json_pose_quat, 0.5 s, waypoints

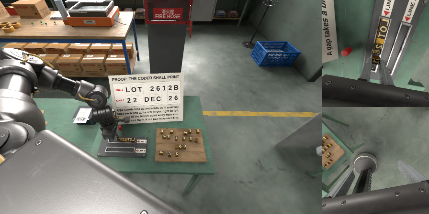R 440 -317 396, 0 0 -100, 0 -100 0, 110. L 331 425 54, 0 0 -100, -89 -45 0, 19. Base. Head 28 50. Camera 118 36 743, 57 30 -77, 47 -88 0
{"right": {"position": [0.440, -0.317, 0.396], "rotation": [0.000, -1.000, 0.000, 0.000], "gripper": 0.110}, "left": {"position": [0.331, 0.425, 0.054], "rotation": [0.003, 0.851, -0.525, 0.000], "gripper": 0.019}, "base": [0.000, 0.000, 0.000], "head": [0.487, 0.871]}

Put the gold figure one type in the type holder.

{"right": {"position": [0.441, -0.318, 0.395]}, "left": {"position": [0.331, 0.424, 0.031], "rotation": [0.001, 0.850, -0.527, 0.001], "gripper": 0.010}, "head": [0.485, 0.871]}
